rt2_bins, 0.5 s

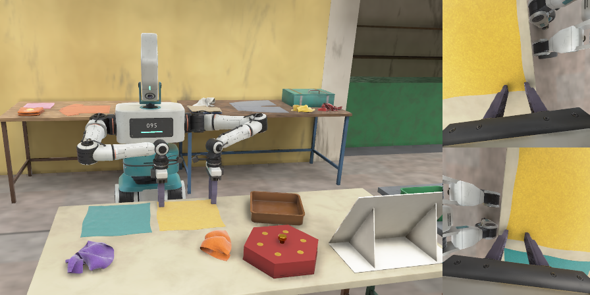R 336 24 817, 0 -1 -100, 100 -2 0, 45. L 343 261 817, 0 0 -100, -100 1 0, 45. Base. Camera 2008 -117 1606, -93 23 -30, 23 97 4

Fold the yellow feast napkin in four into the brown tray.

0 129 128 124 129 128 128 165 129 127 124 128 128 128 165 128 128 128
